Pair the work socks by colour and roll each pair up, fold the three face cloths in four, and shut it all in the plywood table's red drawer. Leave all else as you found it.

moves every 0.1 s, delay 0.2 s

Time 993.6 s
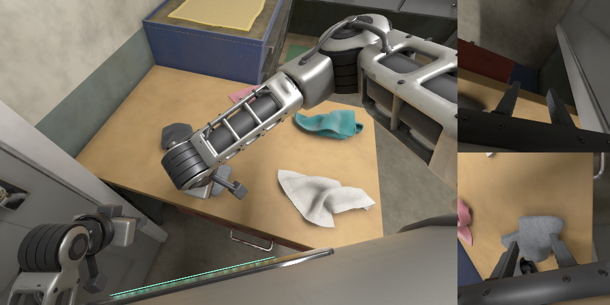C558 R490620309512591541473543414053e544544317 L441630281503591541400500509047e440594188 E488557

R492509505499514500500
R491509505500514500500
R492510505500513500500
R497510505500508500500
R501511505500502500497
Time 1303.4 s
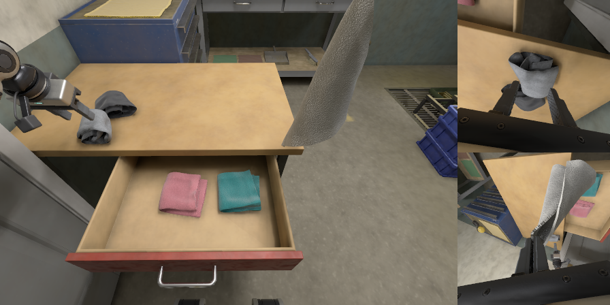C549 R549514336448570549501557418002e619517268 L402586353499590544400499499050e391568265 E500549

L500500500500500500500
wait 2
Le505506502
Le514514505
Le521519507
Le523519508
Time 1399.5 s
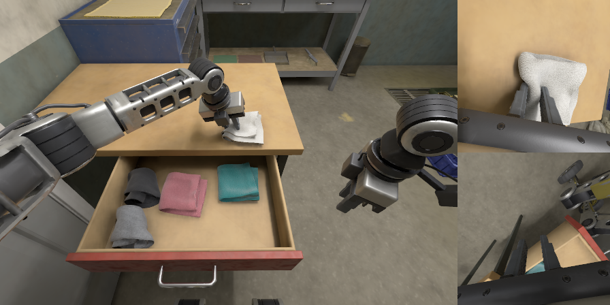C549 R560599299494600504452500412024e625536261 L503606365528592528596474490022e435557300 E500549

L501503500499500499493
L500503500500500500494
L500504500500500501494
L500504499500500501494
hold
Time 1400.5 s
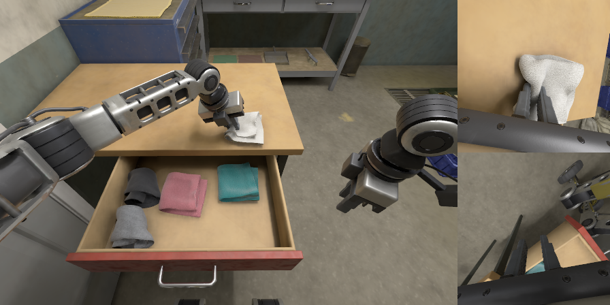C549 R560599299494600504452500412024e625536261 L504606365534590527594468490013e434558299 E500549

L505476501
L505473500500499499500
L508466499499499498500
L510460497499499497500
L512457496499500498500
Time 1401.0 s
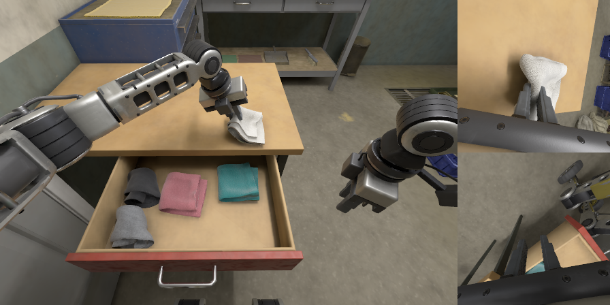C549 R560599299494600504452500412024e625536261 L506595364535590528594466491012e434554301 E500549

L512460493498500498500
L509475480498499498500
L506492467499498497500
L504502461499498497500
L505502460498498498500
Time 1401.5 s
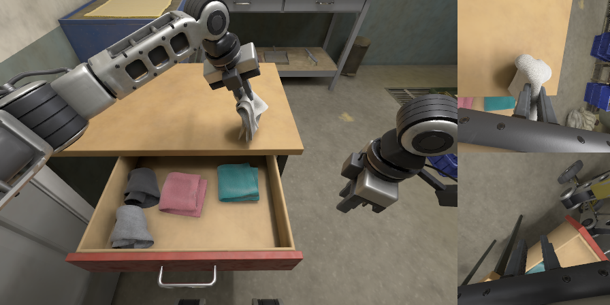C549 R560599299494600504452500412024e624536261 L512577358538589526592462493012e435547303 E500549

L505502459498498498500
L505502459499498498500
L505502460499498498500
L506503460498499497500
L505509461498499496500
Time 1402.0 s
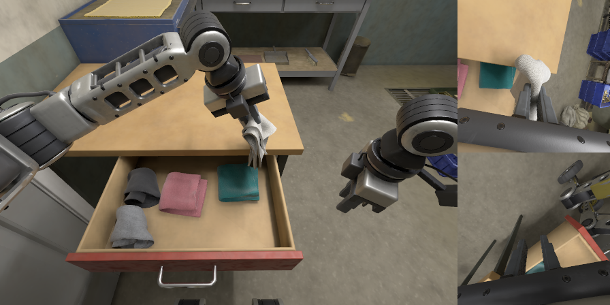C549 R560599299494600504452500412024e625536261 L514578336541587526591458498012e428553300 E500549

L503516462498498496500
L503519463498498496500
L504520463498499495500
L504519463499499495500
L503520465499499496500
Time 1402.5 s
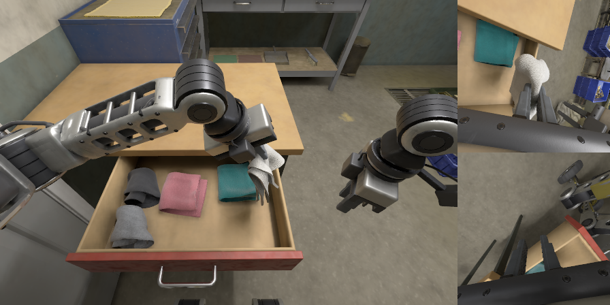C549 R560599299494600504452500412024e625536261 L517584315546585525588452502011e424561296 E500549

L502524479499499496500
L502529493499499496500
L502532499500499496500
L501530500500499497500
L500518500500499498500
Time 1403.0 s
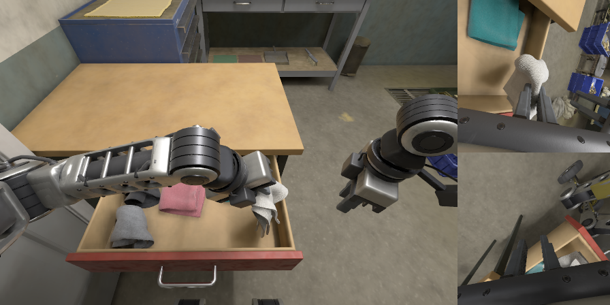C549 R560599299494600504452500412024e625536260 L518598303552582525583445504011e420571288 E500549

hold
hold
hold
L500500501
hold
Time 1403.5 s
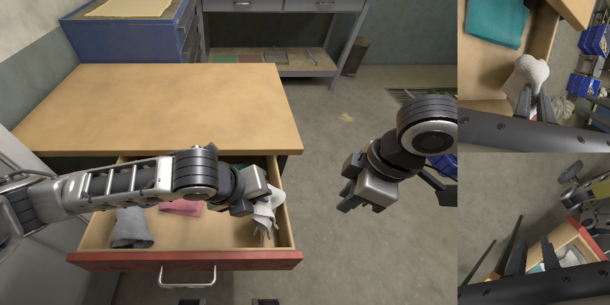C549 R560599299494600504452500412024e625536261 L518604303554580525582443505011e418575284 E500549

hold
hold
hold
hold
hold
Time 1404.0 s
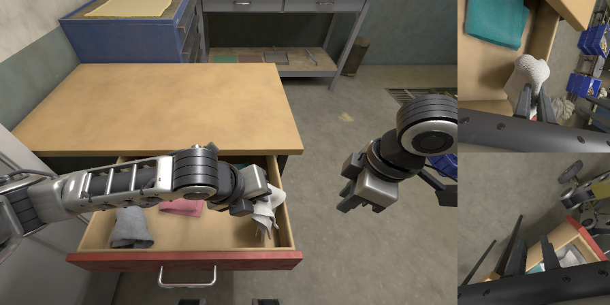C549 R560599299494600504452500412024e625536261 L518604304554580525582443505011e418575284 E500549

hold
hold
hold
hold
hold
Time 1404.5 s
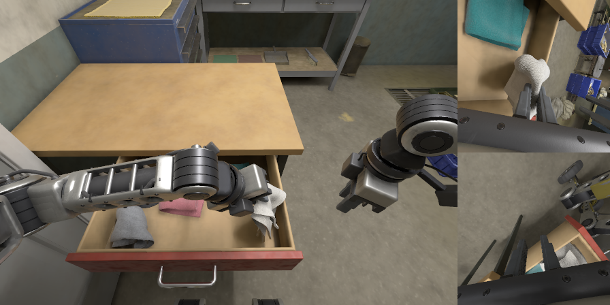C549 R560599299494600504452500412024e625536261 L518604304554580525582443505011e418575284 E500549

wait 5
L492499500
L484499500
L481500500501500499500
L482501500
L487506500500500499500
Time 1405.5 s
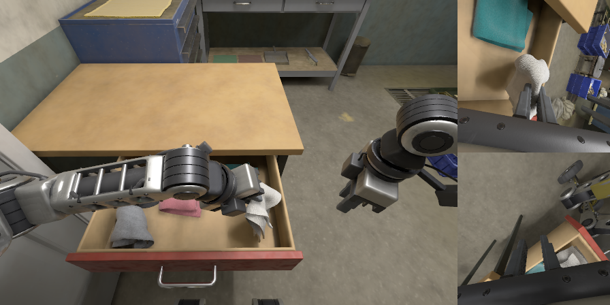C549 R560599299494600504452500412024e625536261 L514604304554580526582443505011e415574283 E500549

L492511500499501498500
L495514500499501498500
L494513500499501497500
L487511500500500497500
L481508500500500497500
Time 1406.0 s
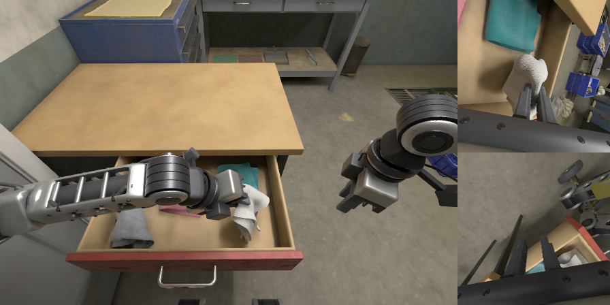C549 R560599299494600504452500412024e625536261 L509609303557579525580441504011e407574278 E500549

L478507499500500496500
L478507500500500496500
L482509500500500497500
L486511500500500497500
L488513500
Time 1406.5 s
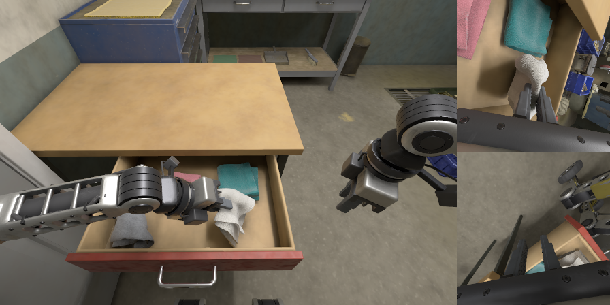C549 R560599299494600504452500412024e625536261 L498613303562575525576436504011e396572270 E500549

L489512500500500498500
L493507500
hold
hold
hold
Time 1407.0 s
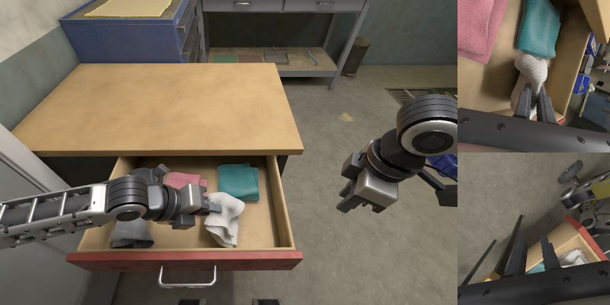C549 R560599299494600504452500412024e625536261 L493618303564573525574433504011e391570264 E500549

hold
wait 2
L499505499500500499500
L497511499500501498500
L495513499499501498500
L495513500
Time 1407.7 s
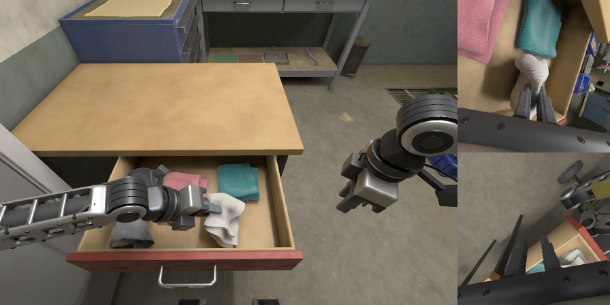C549 R560599299494600504452500412024e624536261 L493620303565572524574433504011e391570264 E500549

L498513500
L500513500
L502512499
L502512499
hold
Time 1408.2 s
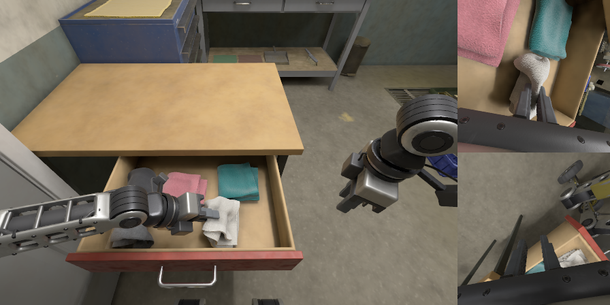C549 R560599299494600504452500412024e625536261 L491627303566572523573432504011e391571262 E500549

L500502501
L500500500
L500500500
L499500500
L494500500499501502500
L488499500499501504500
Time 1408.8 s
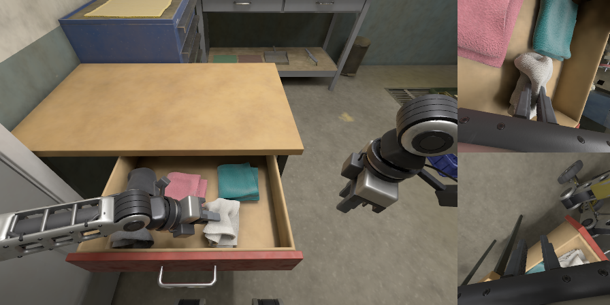C549 R560599299494600504452500412024e625536261 L492629303566572523573432504011e392572262 E500549

L485499500500500504500
L485500499500500504500
L487502499499501505500
L489504499499501505500
L490506499499501505500
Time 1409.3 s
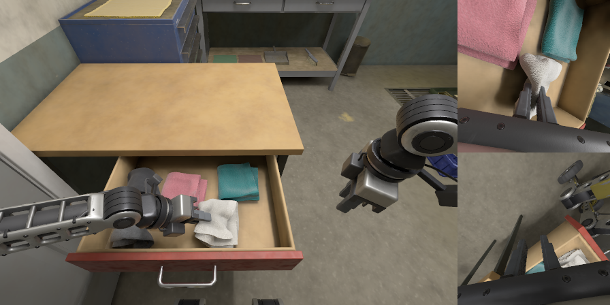C549 R560599299494600504452500412024e625536261 L485629303561576522577437504011e389569262 E500549

L491507500499501505500
L492510500499500505500
L494512499499500505500
L496508499
hold
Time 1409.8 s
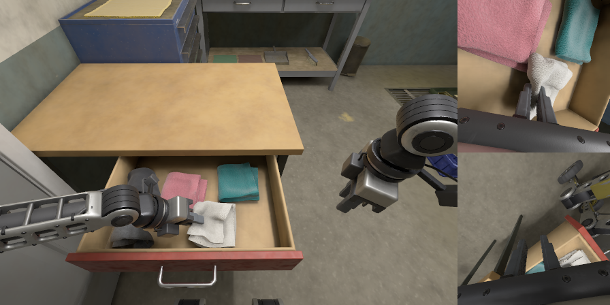C549 R560599299494600504452500412024e625536261 L480633302554582520583444504011e388567262 E500549

hold
hold
Le501505496
Le502511490
L501500500e503515486
Le505517484
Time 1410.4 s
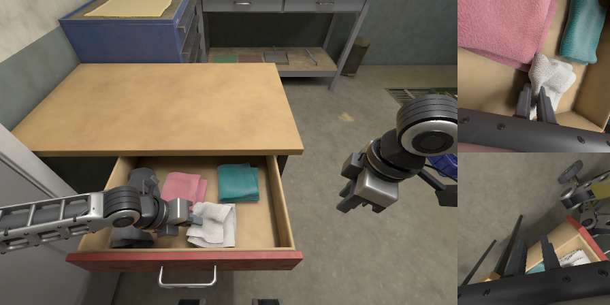C549 R560599299494600504452500412024e624536261 L480635302553583520584445505011e388568261 E500549

Le506517483
Le506517483
Le508517483
Le509518482
Le509515484
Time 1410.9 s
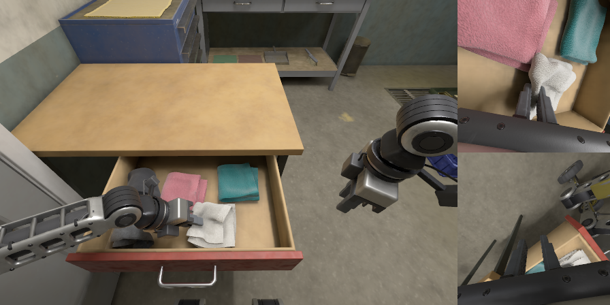C549 R560599299494600504452500412024e625536261 L480635302553582519584445504011e391577253 E500549

hold
hold
hold
hold
L499499499500499503523
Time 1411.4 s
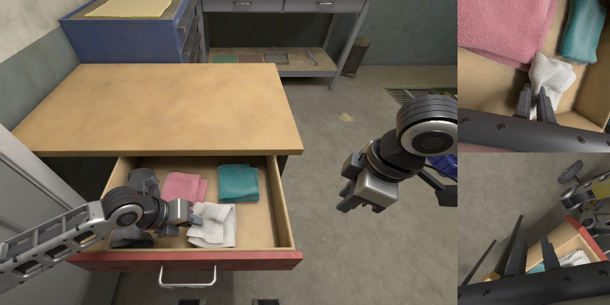C549 R560599299494600504452500412024e625536261 L480635302553582520584445504011e394583247 E500549

L497498499500499504500
L498498500501499503500
L498499500500500503507
L491495499499501507500
L482490499498501512500
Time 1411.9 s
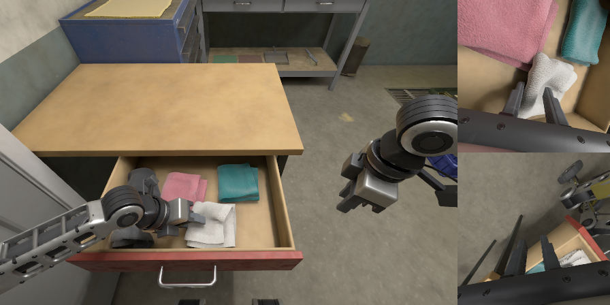C549 R560599299494600504452500412024e625536261 L479634302549585521586449505041e394583247 E500549

L482488499498500513500
L488488500498500511504
L492488500498501509500
L494488500498501509505
L498487500499500509500
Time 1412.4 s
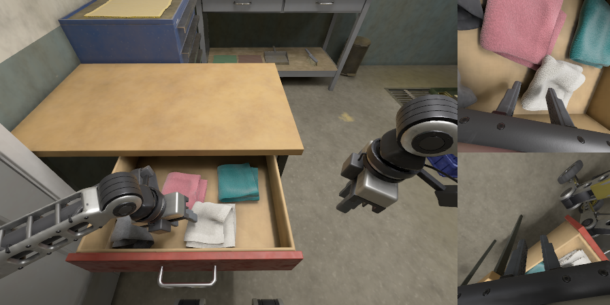C549 R560599299494600504452500412024e625536261 L472629302532593517594466506045e394580252 E500549

L504485501499500508505
L506484501499500508500
L507484501499500508505
L507485501500500508500
L506486501500500507500e518504516
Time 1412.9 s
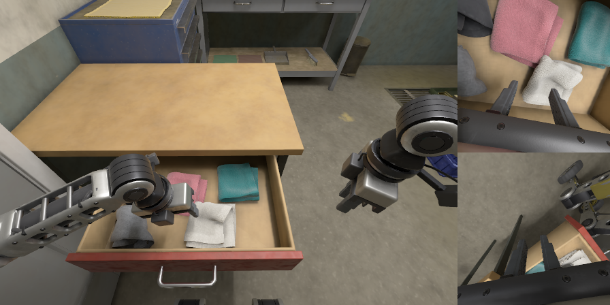C549 R560599299494600504452500412024e625536261 L473621302517597515598482506060e399581261 E500549

L503491500
L501497500
hold
hold
hold
hold
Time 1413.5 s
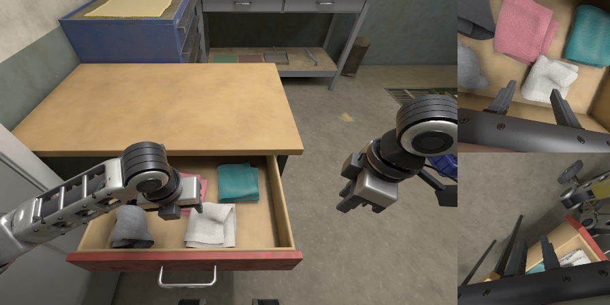C549 R560599299494600504452500412024e625536261 L475616302510598515599489506060e405582267 E500549

R485501493501496500500 L498490508502499503507
R468502486502492499500 L497480516504498505514e505489519
R461503484503491498500 L497476520505497505500e502479526
R462503484503491498497 L496477519505498505506e499473527
R462503484502491498497 L496476520506498505500e498471526
R461503484502491498500 L495477520506497505506e499469524
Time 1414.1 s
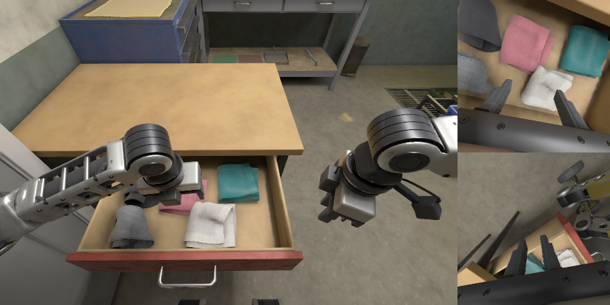C549 R547600294496600507462504408024e620538269 L473608309503598521600495509080e407578274 E500549

R461504484502491498500 L490481523504497505500e495468519
R461505485501492499500 L485484527503497504504e493473512
R460506485500493499500 L482486529503497504500e492482506
R460506485500493498500 L482487528503498504506
R460505485501492498500 L482486528503498504500
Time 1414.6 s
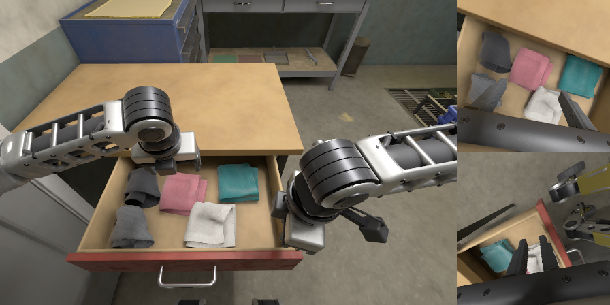C549 R526602285498600509477508403021e601544290 L468598321493595529599503514090e405562285 E500549

R460505485501492499500 L482486528503497504504
R460506485501493499500 L482486529503497504500
R461507485501493498500 L482487529503497504504
R463510485500494499500 L477490529503497503500
R465513485500495500500 L472493529502497503503
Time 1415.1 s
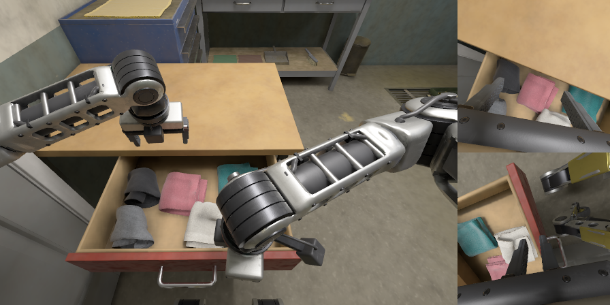C549 R504605277500599510491510401021e572550302 L458590337484593533598510519104e403555288 E500549

R466515485500496501500 L469494530502497504500
R467516485500496500500 L469494531502497504504
R468516485500496500500 L469494530502497504500
R470515486500497501500 L471494528502497503500
R481509492500498501500 L482496517501498502500
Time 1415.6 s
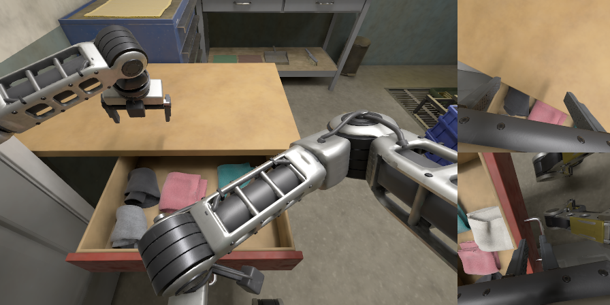C549 R485613268501599511500511401021e548557301 L442586353476591535596516525110e401550288 E500549

R493503497 L494499506501499501500
hold
hold
L500500499
hold
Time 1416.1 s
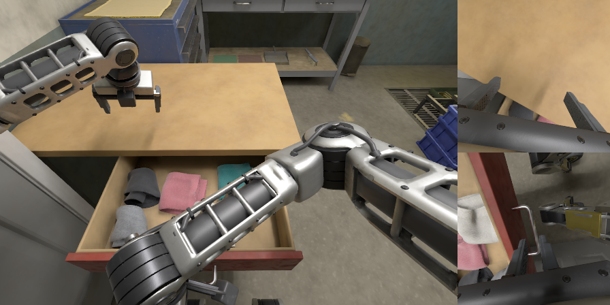C549 R479616265500599511502511401021e540559298 L436585359473589536594518527110e401548289 E500549

R500505501
R500516501e500503499
R500524502
R500525501
R500523501
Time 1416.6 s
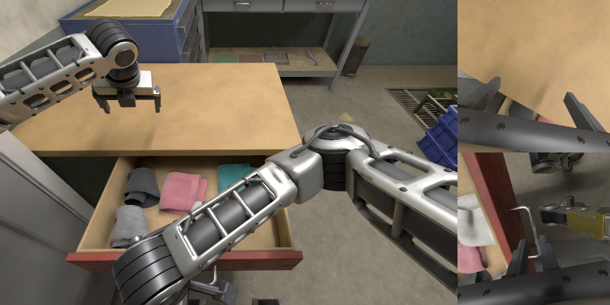C549 R479620266499599511502511401021e540560298 L436585359473589536594518527110e401548288 E500549

R500520502
R500518502
R500517502
R500513501
hold
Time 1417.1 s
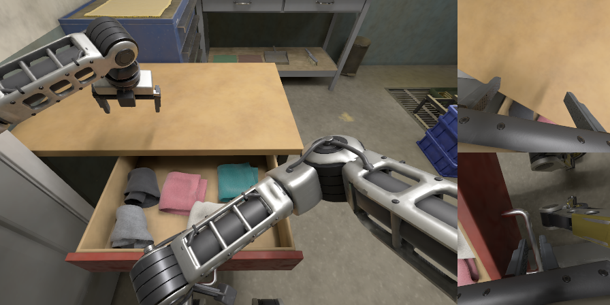C549 R479632266499599511502511401021e541565296 L436585359473589536594518527110e401548288 E500549

R500501500
hold
hold
R500500500500501500479
hold
R500501499500500499500
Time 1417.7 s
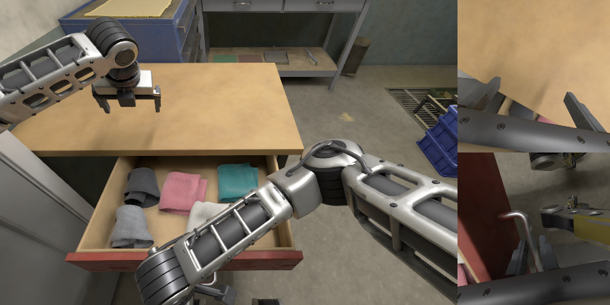C549 R479634267499599511502511401021e541566295 L436585359473589536594518527110e401548288 E500549

hold
hold
R499501505
R499501512501500500500
R499501518503500500500
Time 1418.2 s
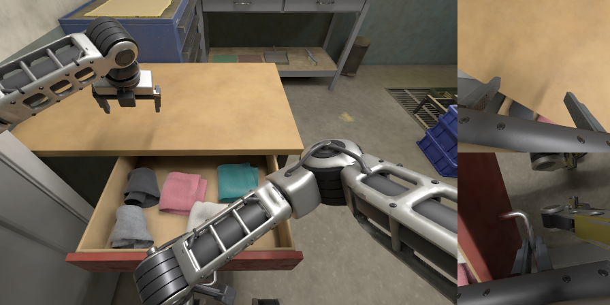C549 R479634267500599511502511401010e540566295 L436585359473589536594518527110e401548288 E500549

R499501522505501500500
R499501521506501501500
R499501522507500501500
R499501525508500500500
R499501528510501500500
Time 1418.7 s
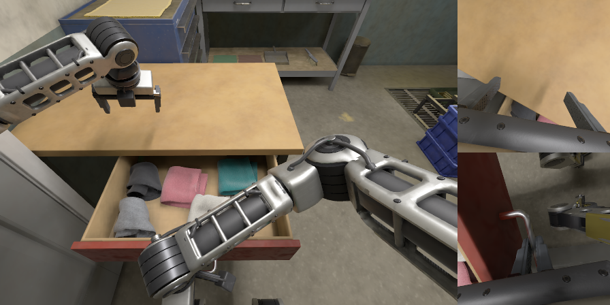C549 R479634274500599515502515401010e542565297 L436585359473589536594518527110e401548289 E500549

R499501530510501500500
R499501530510500500500e498491503
R499501531510500500500e498491503
R499501530510501500500e499493503
R499501529509500500500
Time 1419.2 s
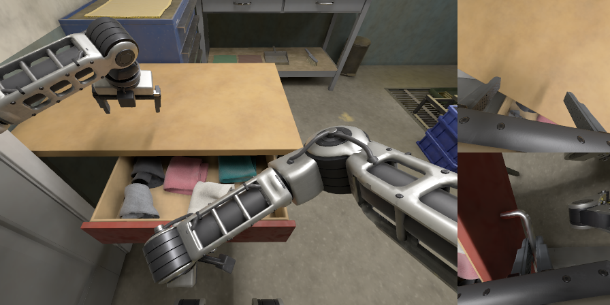C549 R478635286500596529502529404010e542562298 L436585359473589536594518527110e401548289 E500549

R499501530509500500500
R499501530509500500500
R498501530509500501500
R498501528509500501500
R498501526508500500500
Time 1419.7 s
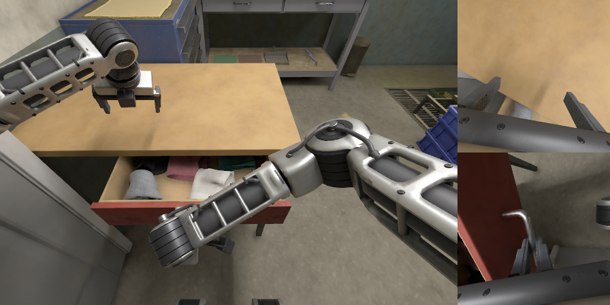C549 R478634299499590543502543410010e541559299 L436585359473589536594518527110e401548289 E500549

R499501525507500500500
R498501525506500500500
R498501526507500501500
R498501525507500501500
R498501525506500500500e497496501
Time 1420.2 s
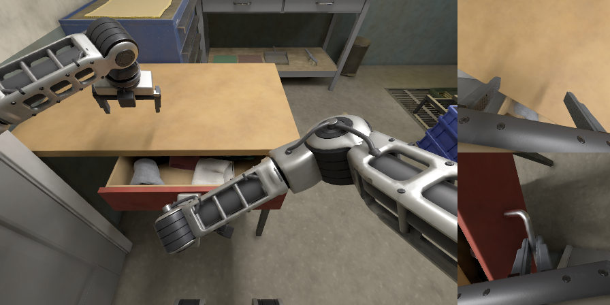C549 R478634310499585553502553415010e541558300 L436585359473589536594518527110e401548289 E500549

R498501525506500500500e496496501
R498501525507500501500
R498501524507500501500
R498501524506500500500
R498501525506500500500
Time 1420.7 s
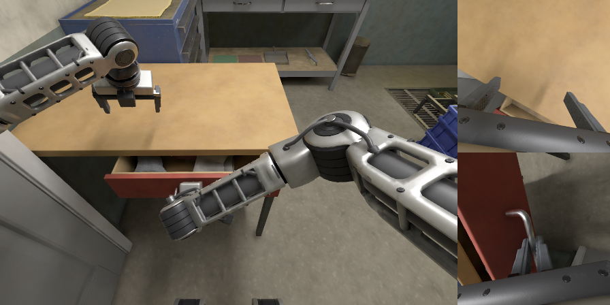C549 R478634321499579562502562421010e541556300 L436585359473589536594518527110e401548289 E500549

R498501526506500500500
R498501526506500501500
R498501518
hold
hold
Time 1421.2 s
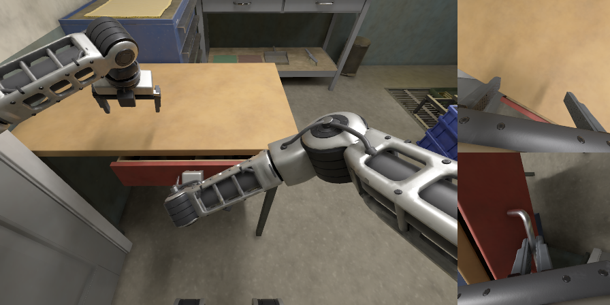C549 R478634332499573569502569427010e540557300 L436585359473589536594518527110e401548289 E500549

hold
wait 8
R498501504
R498501506
R498501509501500500500
R497500510502500500500
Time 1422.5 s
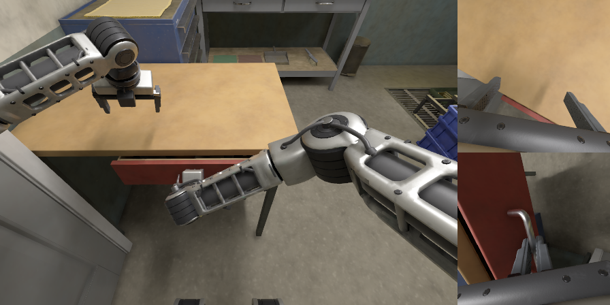C549 R478634332499573569502569427010e540557300 L436585359473589536594518527110e401548289 E500549

R497500510
R496500510502499501500
R496500510502499501500
R496500510
R496500509e501506498
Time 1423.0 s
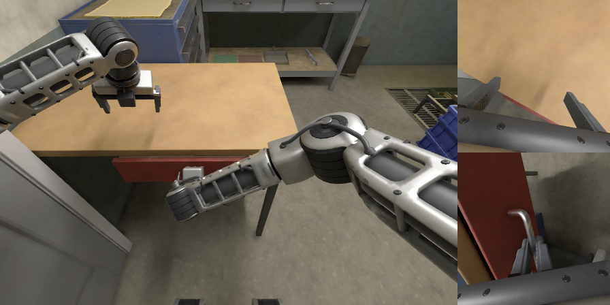C549 R478634336499572570502570428010e539557300 L436585359473589536594518527110e401548289 E500549

R496500509e502507497
R496500509
R496500510
R496500509
R496500508
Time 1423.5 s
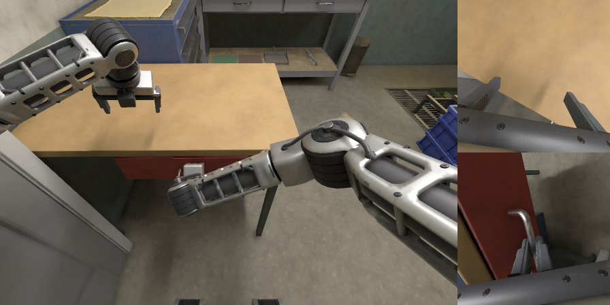C549 R477634339499571570502570429010e540559299 L436585359473589536594518527110e401548289 E500549

R496500508
R496500508
R496500508
R496500508
R496500508
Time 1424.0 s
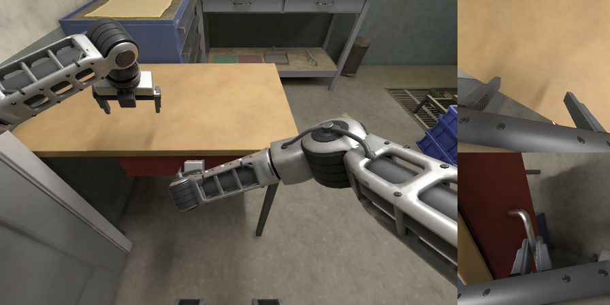C549 R477634341499571570502570429010e540559299 L436585359473589536594518527110e401548289 E500549

R496500508
R500501500500500500500
hold
hold
hold
